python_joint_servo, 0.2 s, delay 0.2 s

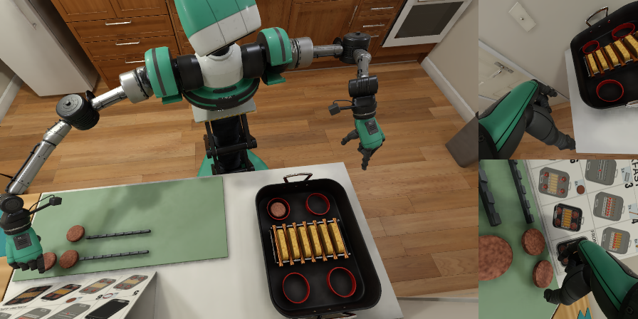R joints 64 82 -62 52 114 -43 -72, 500 -725 54, 17 -40 -90, 93 36 2, 42, tips 15 8 124, 15 85 125, 6 43 74, -10 40 66, -21 39 59. L joints 86 87 -62 122 73 -78 45, 468 351 200, 0 0 -100, -98 -17 0, 63, tips 15 7 124, 15 -100 126, 6 -43 74, -10 -41 66, -21 -39 59. Torso joints 243. Base. Camera 763 -100 846, -50 11 -86, 25 97 -2
right.servo_j([1.111, 1.432, -1.088, 0.914, 1.988, -0.746, -1.261])
right.gripper.move(0.042)
right.move_thumb(0.015, 0.008, 0.124)
right.move_index(0.015, 0.085, 0.125)
right.move_middle(0.006, 0.043, 0.074)
right.move_ring(-0.010, 0.040, 0.066)
right.move_little(-0.021, 0.039, 0.059)
left.servo_j([1.504, 1.516, -1.078, 2.130, 1.267, -1.368, 0.793])
left.gripper.move(0.063)
left.move_thumb(0.015, 0.007, 0.124)
left.move_index(0.015, -0.100, 0.126)
left.move_middle(0.006, -0.043, 0.074)
left.move_ring(-0.010, -0.041, 0.066)
left.move_little(-0.021, -0.039, 0.059)
torso.move(0.243)
base.move(0.000, 0.000, 0.000)

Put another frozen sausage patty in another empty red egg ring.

right.servo_j([1.166, 1.432, -1.202, 0.908, 2.048, -0.710, -1.290])
right.gripper.move(0.041)
right.move_thumb(0.015, 0.009, 0.124)
right.move_little(-0.022, 0.039, 0.059)
left.servo_j([1.498, 1.517, -1.083, 2.131, 1.262, -1.361, 0.795])
left.move_thumb(0.015, 0.006, 0.124)
torso.move(0.245)
